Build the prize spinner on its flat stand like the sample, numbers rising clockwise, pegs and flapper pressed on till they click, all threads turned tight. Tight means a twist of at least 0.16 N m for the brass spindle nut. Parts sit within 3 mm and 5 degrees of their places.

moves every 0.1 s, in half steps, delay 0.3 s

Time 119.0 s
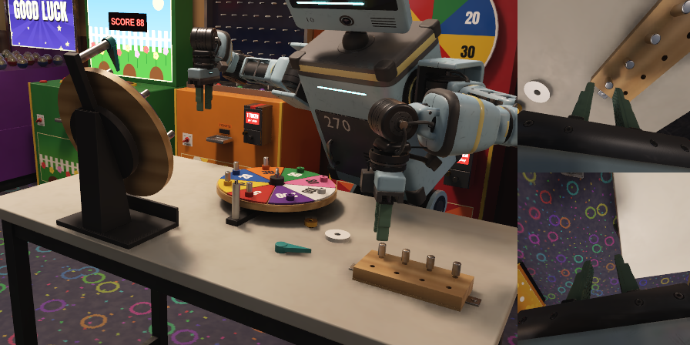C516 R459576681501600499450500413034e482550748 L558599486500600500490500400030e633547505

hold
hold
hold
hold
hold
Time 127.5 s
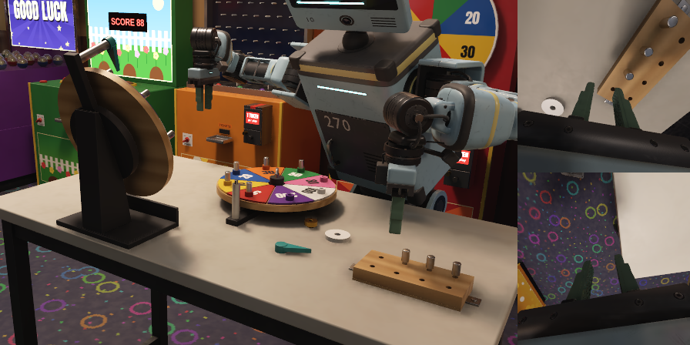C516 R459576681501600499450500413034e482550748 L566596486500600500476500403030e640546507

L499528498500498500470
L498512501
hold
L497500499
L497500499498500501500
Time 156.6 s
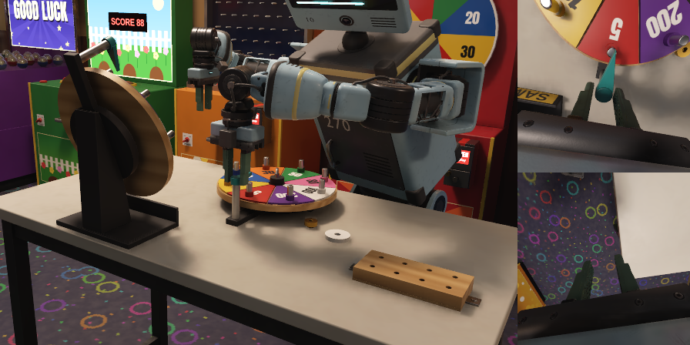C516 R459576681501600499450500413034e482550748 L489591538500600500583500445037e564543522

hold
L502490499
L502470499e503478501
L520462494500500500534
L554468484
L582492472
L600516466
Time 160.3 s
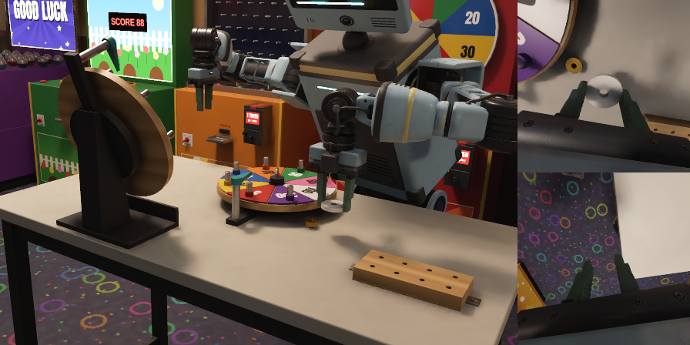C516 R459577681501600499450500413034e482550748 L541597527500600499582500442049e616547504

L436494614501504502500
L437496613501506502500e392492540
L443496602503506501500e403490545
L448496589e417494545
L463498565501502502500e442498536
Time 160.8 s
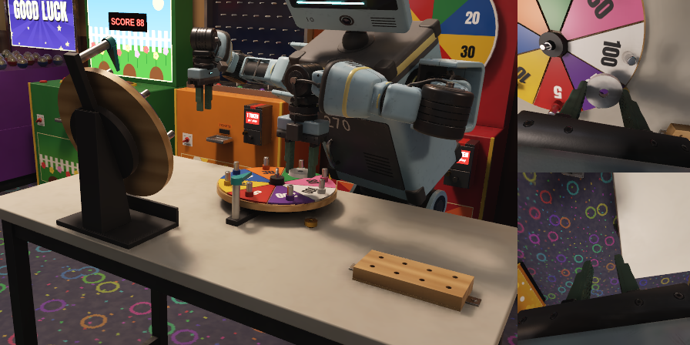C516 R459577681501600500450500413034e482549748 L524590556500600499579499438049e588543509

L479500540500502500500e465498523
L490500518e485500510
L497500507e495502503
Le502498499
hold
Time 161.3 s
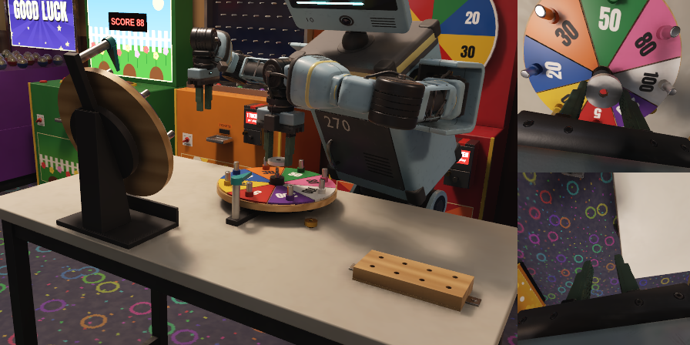C516 R459577681501600499450500413034e482550748 L514589574500600500577500436049e568541519

L500502500
L500506500
L500510500
L500510500
L498510501497500499500
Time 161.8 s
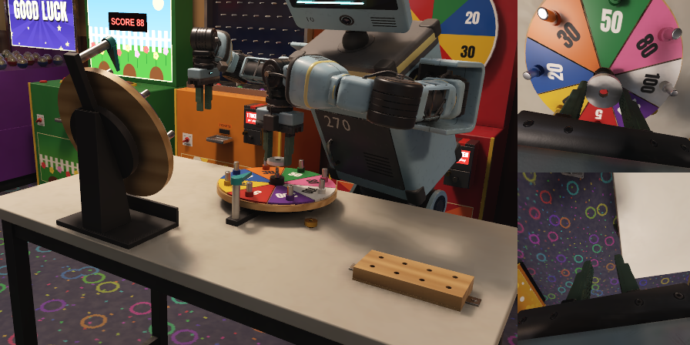C516 R459577681501600499450500413034e482549748 L514590575500600500577500436049e567541520

L498510501
L500510500500500500500
L502512499
L500512500
L500512500
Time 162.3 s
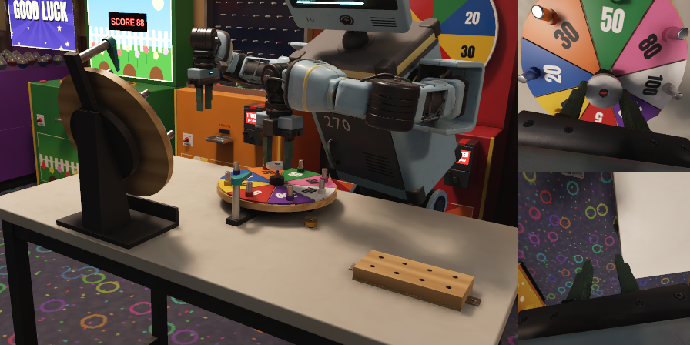C516 R459577681501600499450500413034e482549748 L514593575501600499577499436049e567542520

L500512500
L500510500
L500510500
L500512500
L500512500
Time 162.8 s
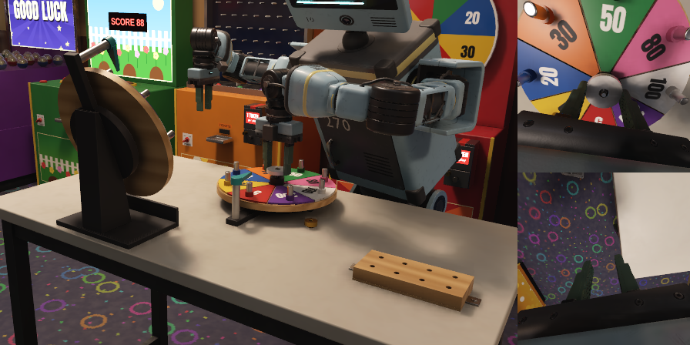C516 R459577681501600499450500413034e482549748 L514596575501600499577499436049e567544520

L500508500
L500504500
hold
hold
L500500500500500500517
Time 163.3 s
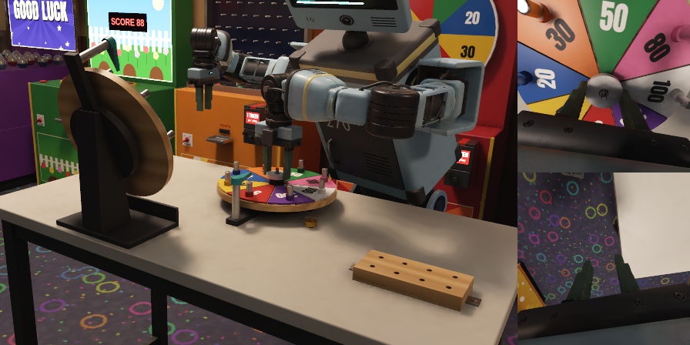C516 R459577681501600499450500413034e482549748 L514598575501600499577499436049e567546520

hold
hold
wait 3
L500490500500498500500
L501468497500492500500
L508448480500480500482
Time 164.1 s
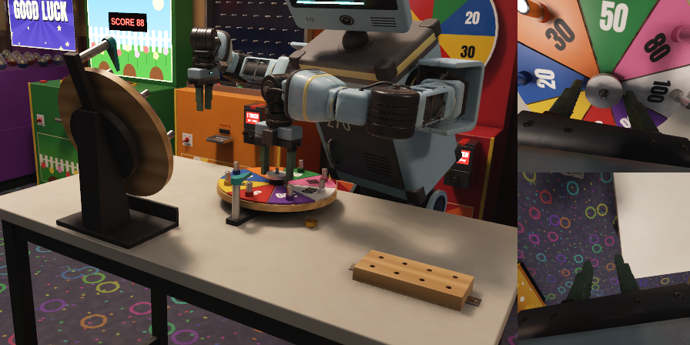C516 R459577681501600499450500413034e482549748 L514598575501600499577499436066e567546520

L525440448500464500500
L541450416500454500500e576472455
L548474394500448500500e594484450
L551502385500444500500e602502455
L551526385500444500500e602516462
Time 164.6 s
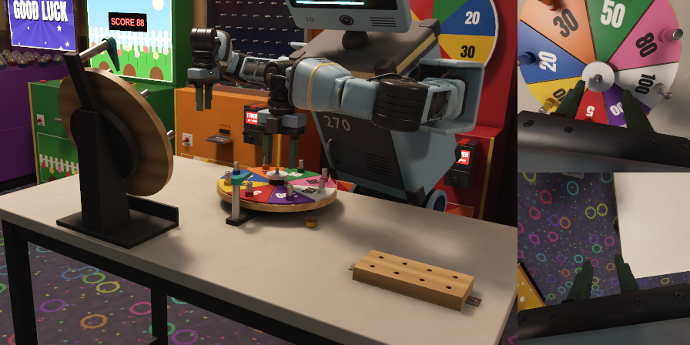C516 R459577681501600499450500413034e482549748 L515590572501600499584499445056e572541517

L544550402500446500500e585528473
L530576433500452500500e561536484
L517576460498462501500
L508560483497472499500
L502538496499484498500
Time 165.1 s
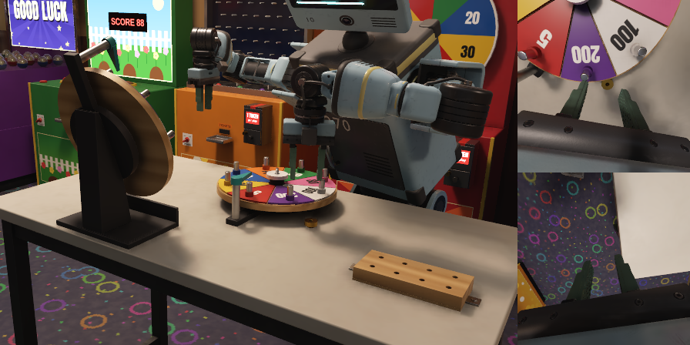C516 R459577681501600499450500413034e482550748 L529591541500600500600500498048e598543506

L498514501500494500500
hold
L500500500
hold
L500506500
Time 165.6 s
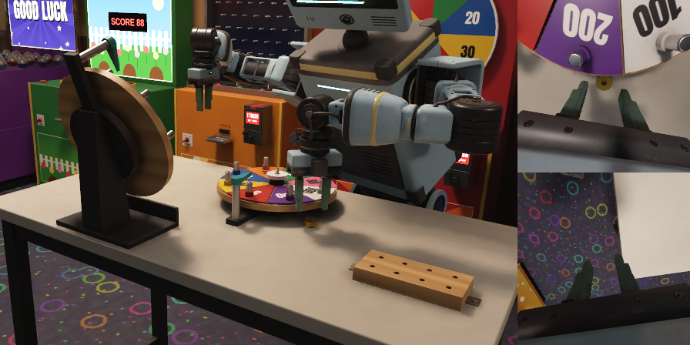C516 R459577681501600499450500413034e483549748 L531605536500600500598500521048e602549505

L502518499498502501500
L502530499
L502534499500502500500
L499532498
L500526500
L500520500
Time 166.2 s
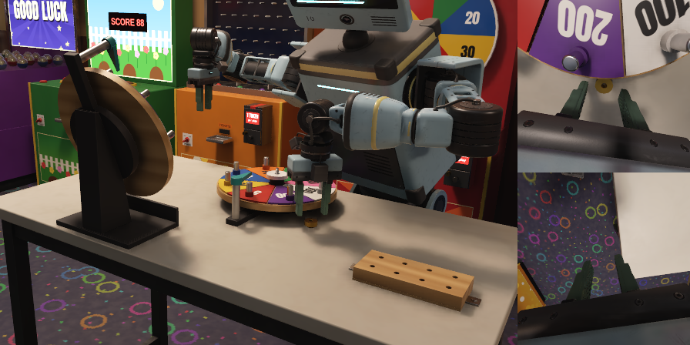C516 R459577681501600499450500413034e483549748 L532607536500600499598501520048e603551505

hold
L500502500
L500500500500500500460
L500500500500500500460
L500500500500500500460
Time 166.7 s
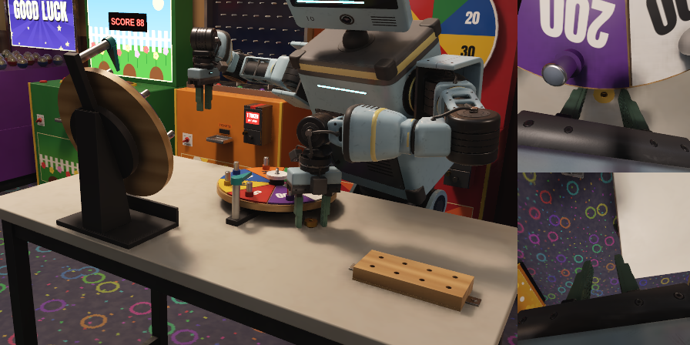C516 R459577681501600499450500413034e483549748 L532614535500600499598500519048e602554505

L500500500500500500468
L500498500
L500482500500502500500
L499460503500506500500
L499434506500514500500e496464498
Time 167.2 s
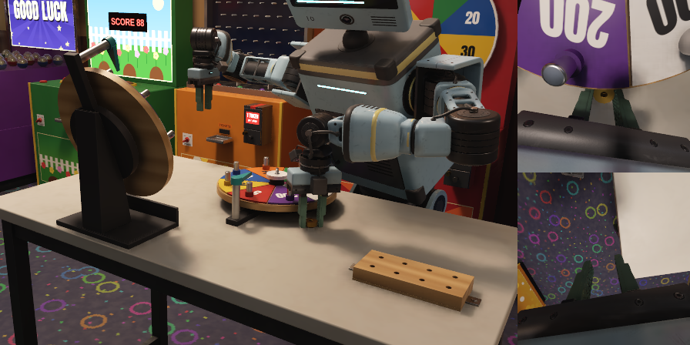C516 R459577681501600499450500413034e483549748 L532614535500600499598500519029e602554505

L496416512500520500500e488454500
L489406527502522499500
L479406545502524499500
L468432569500526500500
L458462590500528500500
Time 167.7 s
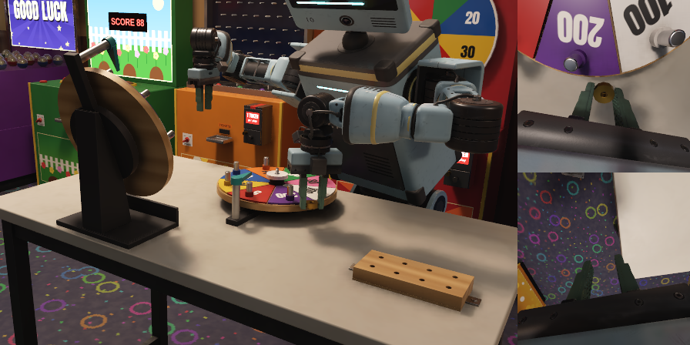C516 R459577681501600499450500413034e482550748 L531601537500600499600500510029e602547505

L454492602501528497500e409488533
L453508600500526500500e413494538
L460514588500522500500e422498542
L467512577501518502500
L476512554501514502500
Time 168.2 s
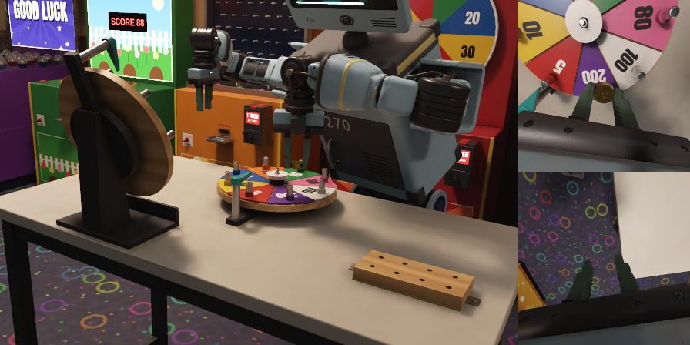C516 R459577681501600499450500413034e482550748 L522586557501600499599499485029e583539511

L484508534502510499500
L492502517
hold
hold
hold
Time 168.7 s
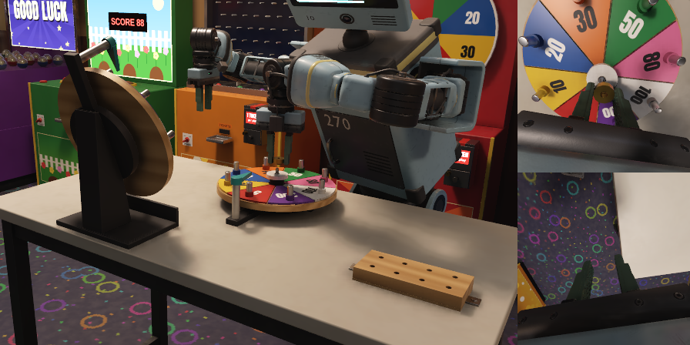C516 R459577681501600499450500413034e483549748 L514589574501600499595499469029e568540520

L500504500
L500508500
L500510500499500503500
L500510500
L500512500
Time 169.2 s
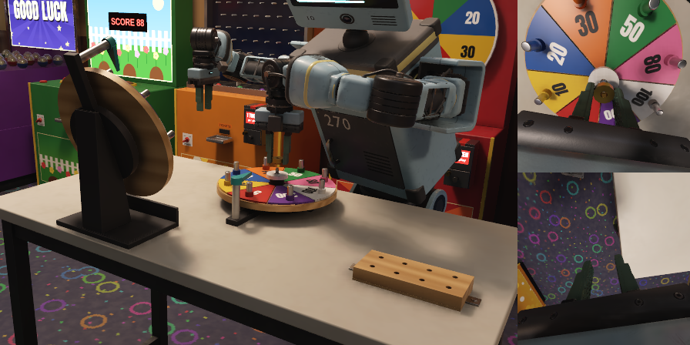C516 R459577681501600499450500413034e483549748 L514590575501600500595499469029e567540520

L500512500
L500512500
L500514500
L500508500
hold
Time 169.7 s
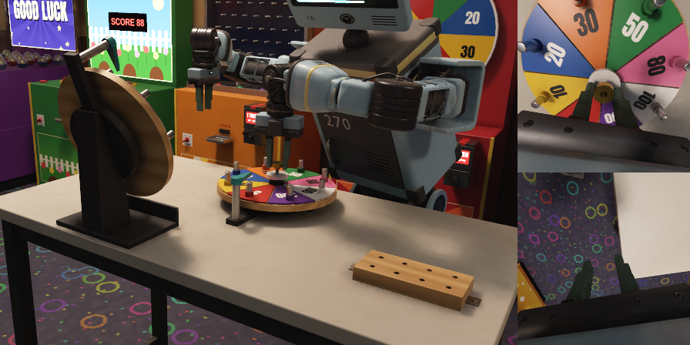C516 R459576681501600499450500413034e483549748 L514593575499600499595501469029e568542520

hold
L501502502500546500500
L501502502500594500500
L501502502499610498500e499502498
L501502502499610498500
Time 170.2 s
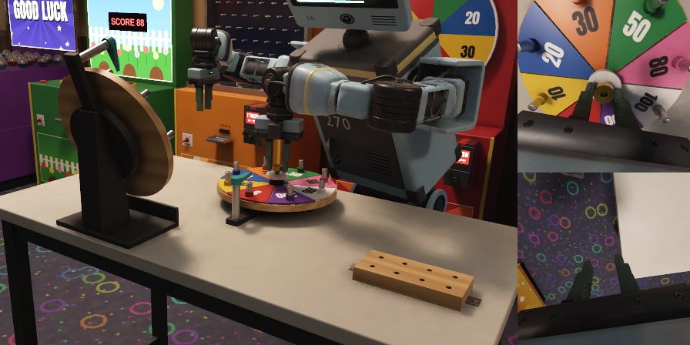C516 R459577681501600499450500413034e483549748 L514594575500600499595500469029e568543520

L503502501500612500500
L503502501500612500500e502504499
L502502499499612498500
L502502499499610498500
L502502499498612501500e502502499
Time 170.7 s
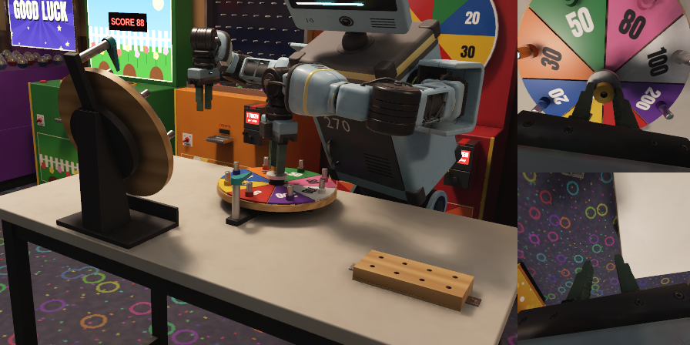C516 R459577681501600499450500413034e482550748 L513594575500600500538500408029e567544520

L502502499498612501500
L503502498497612499500
L502502496497612499500e500500500
L501502497497610499500
L501502497497610499500
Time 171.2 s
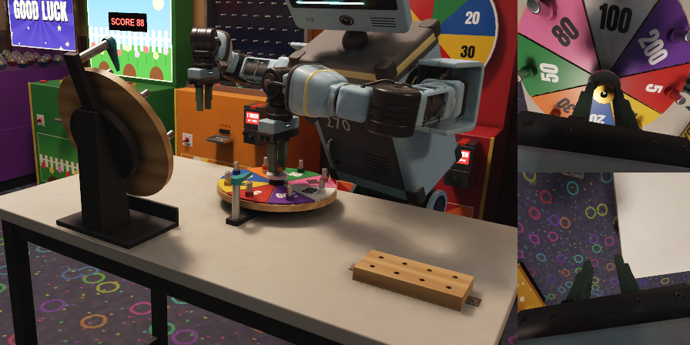C516 R459577681501600499450500413034e482549748 L513594575500600500431500428029e567545520

L501502497500610500500
L501502497500610500500e502500499
L501502497498610501500
L501502497498610501500
L501502497500610500500
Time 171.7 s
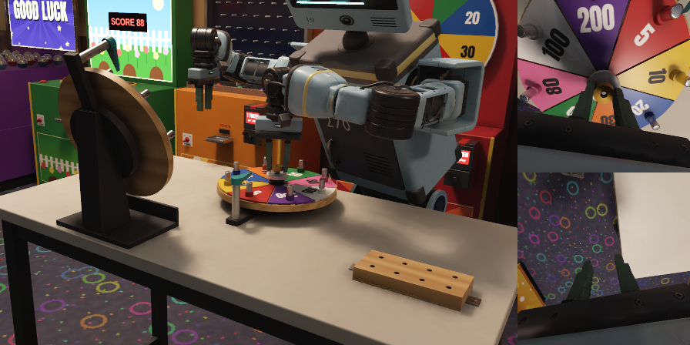C516 R459577681501600499450500413034e482549748 L514595575500600500401500514029e567546520

L499502498500612500500e500498500
L499502498498610501500
L499502498498610501500
L499502498500612500500
L499502498500604500500e500498500
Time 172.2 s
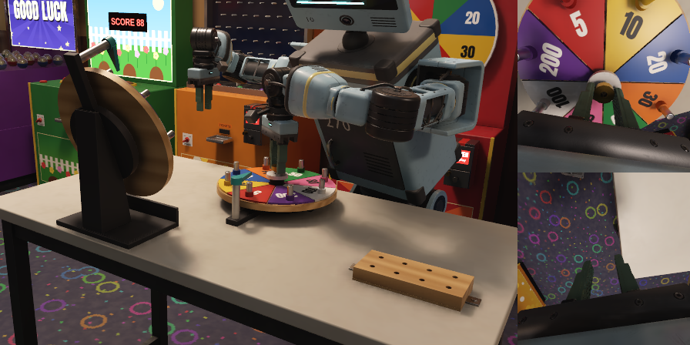C516 R459577681501600499450500413034e482550748 L514595575500600500473500596029e567547520

L499502498498564501500
hold
hold
L500502500500500500500
hold
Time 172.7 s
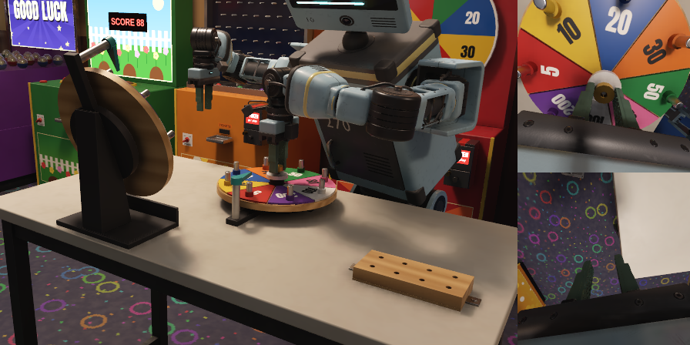C516 R459577681501600499450500413034e482550748 L514595575500600500557500582029e567547520

hold
L500502500500500500510
hold
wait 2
L498500501500490500500
L497500499500452500500
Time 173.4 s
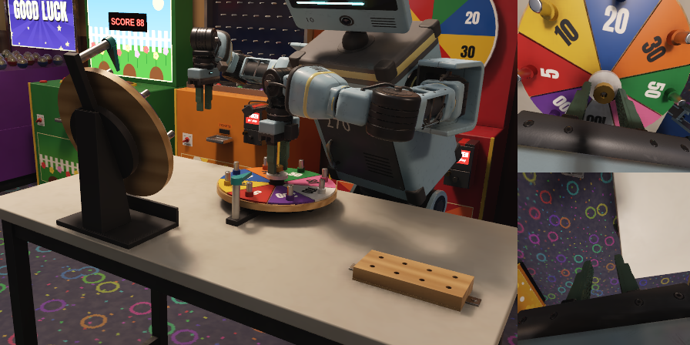C516 R459577681501600499450500413034e482550748 L514595575500600500560500580039e567547520

L500500500500410500500
L500500500500392500500
L500500500500390500500e500494500
L500500500500388500500
L500498500500388500500
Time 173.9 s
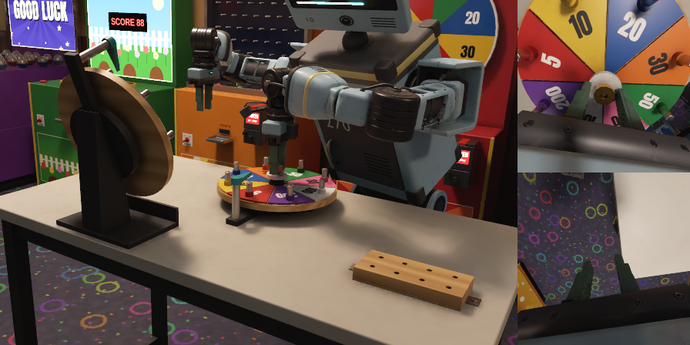C516 R459577681501600499450500413034e482550748 L514595575500600500528500596039e567547520

L500500500500388500500
L500500500500388500500e500494500
L500500500500388500500
L500500500500388500500
L500502500500388500500e500496500
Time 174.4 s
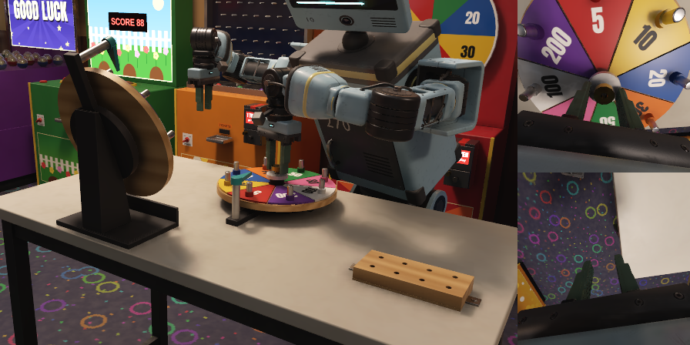C516 R459577681501600499450500413034e482550748 L514595575500600499430501572039e567547520

L500500500500388500500
L500498500500388500500
L500500500502388499500e502496499
L500500500503388501500
L500500500500388500500
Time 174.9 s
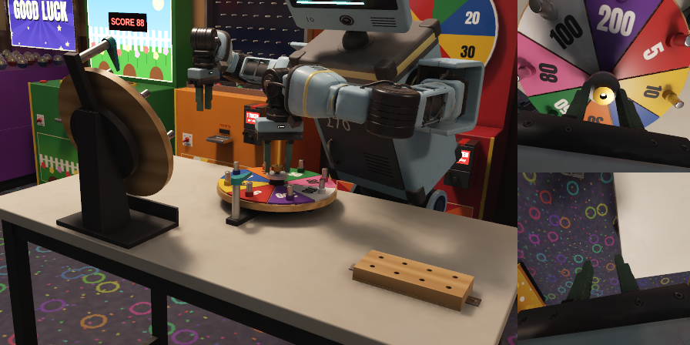C516 R459577681501600499450500413034e482549748 L514595575500600499403500474039e567545520

L500500500500388500500
L500500500500388500500e500494500
L500500500500388500500
L500500500500388500500
L500500500501388502500e503494498
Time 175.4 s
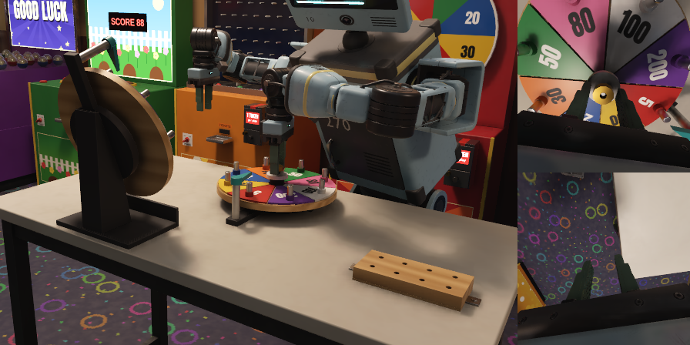C516 R459577681501600499450500413034e482549748 L514595575500600500476500403039e567545520

L500500500501390502500
L500500500500390500500
L500500500500396500461
L500500500500434500500e500494500
hold
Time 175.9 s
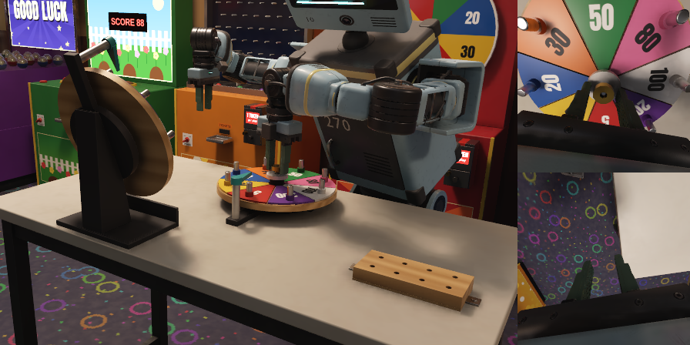C516 R459576681501600499450500413034e482549748 L514595575499600500573500432039e567544520

L500500500500496500500
L500500500500508500500
L500500500500548500500
L500500500500590500500
L500500500500608500500e502502499
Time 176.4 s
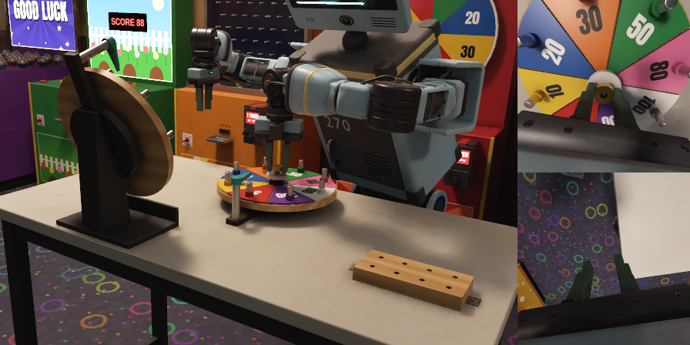C516 R459577681501600499450500413034e482550748 L514595575500600499597500476027e567543520

L500500500500610500500
L502500499500612500500
L502500499500612500500
L502500499499612498500e498498501
L502500499499612498500
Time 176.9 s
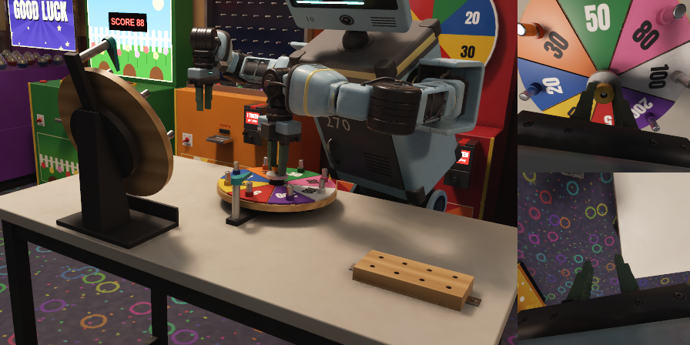C516 R459576681501600499450500413034e482549748 L514595575500600500553500415027e567544520

L502500499500612500500
L502500499498612501500
L502500499498612501500e500498500
L502500499497612499500
L501500497497612499500
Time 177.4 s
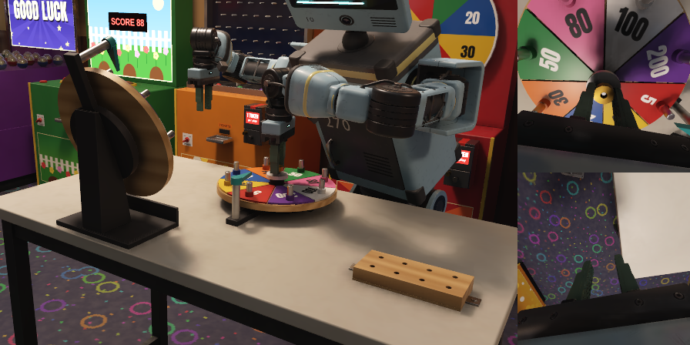C516 R459577681501600499450500413034e482549748 L514595575500600500451500413027e567546520

L501500497500612500500
L501500497498612501500e502498499
L501500497498612501500
L501500497500612500500
L501500497498612501500e500500500
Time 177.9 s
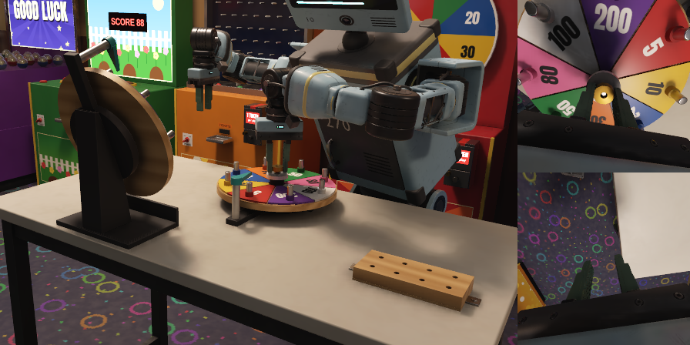C516 R459577681501600499450500413034e482550748 L514595575500600500400500490027e567547520

L501500497498612501500
L499500498500612500500
L499500498500612500500e500498500
L499500498498612501500
L499500498498612501500
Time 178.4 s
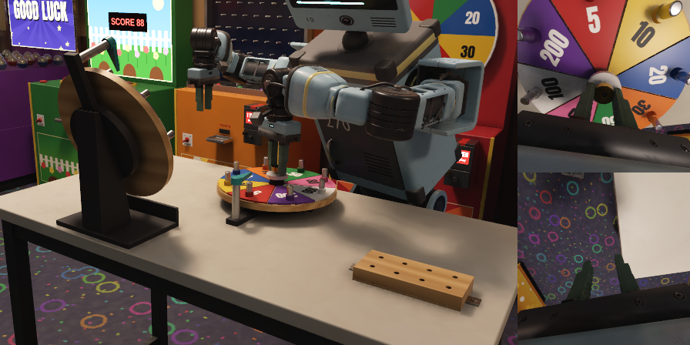C516 R459577681501600499450500413034e482550748 L514595575500600499452501588027e567547520

L499500498500604500500
L499500498500564500500
L499500498498524501500
hold
hold
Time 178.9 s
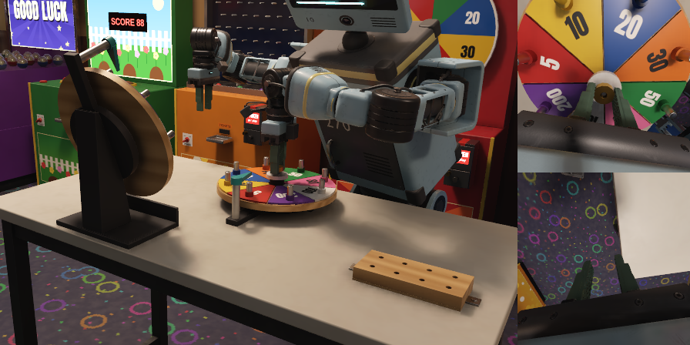C516 R459577681501600499450500413034e482550748 L514595575500600500551500586027e567548520

L500500500500498500512
hold
hold
hold
L500500500498492501500
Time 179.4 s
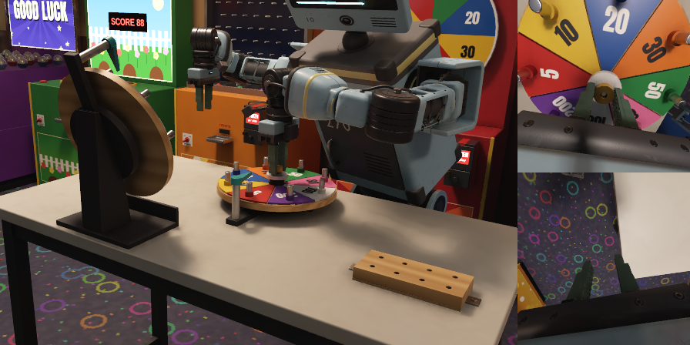C516 R459576681501600499450500413034e482550748 L514595575500600500560500580035e567548520

L500500500500454500500e500492500
L500500500500412500500
L500500500500392500500
L500500500500390500500e500496500
L500500500500390500500
